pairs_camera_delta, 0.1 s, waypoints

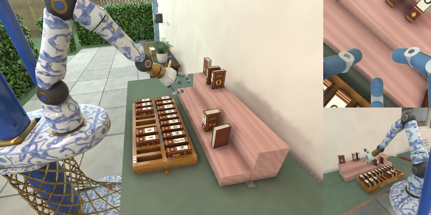R 107 -115 863, 72 28 64, 44 52 -73, 44, tips 0 -30 147, 26 15 147, -26 15 146. Base. Camera 1430, -7 -84 -55

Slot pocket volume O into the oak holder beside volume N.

position x=+95 y=-41 z=-12 rotation rx=+6.8 ry=+20.3 rz=-12.7 grip=-1 thumb thumb_x=+0 thumb_y=+0 thumb_z=+0 index index_x=-1 index_y=+0 index_z=-1 middle middle_x=+0 middle_y=+0 middle_z=+0 | base forward=+0 left=+0 turn_left=+0.0
